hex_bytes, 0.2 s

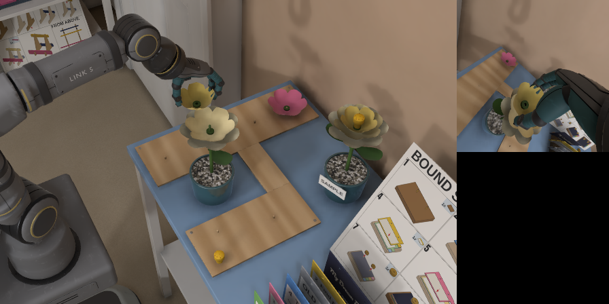R -70 800 815, -3 100 0, 91 3 42, 56, tips 13 6 105, 18 74 105, 3 74 106. Camera 1859, -1 77 64, 100 1 0

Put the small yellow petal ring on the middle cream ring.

76B85688881780A7E556F8007F180080280E7FE800800800
